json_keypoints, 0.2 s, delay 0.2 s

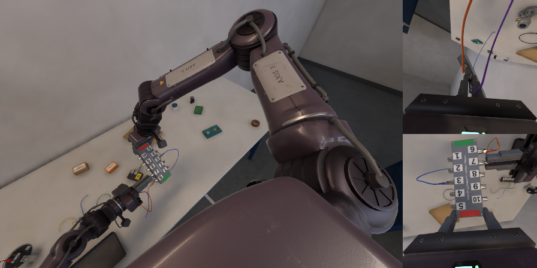R 550 -64 314, 25 28 -93, -30 93 21, 60. L 444 -19 245, 30 -93 -21, 87 36 -33, 7. Camera 118 -45 846, 50 -38 -78, -60 -80 0
{"right": {"points": [520.4, -98.1, 425.0, 561.9, -100.9, 305.6, 537.9, -26.9, 322.1]}, "left": {"points": [407.8, 93.1, 270.0, 455.3, -13.9, 240.2, 431.9, -23.4, 249.0]}}

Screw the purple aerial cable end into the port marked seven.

{"right": {"points": [520.2, -98.2, 425.3, 559.8, -96.1, 306.9, 539.0, -31.4, 321.5]}, "left": {"points": [407.7, 93.3, 270.8, 451.2, -17.2, 250.9, 435.0, -19.8, 239.6]}}
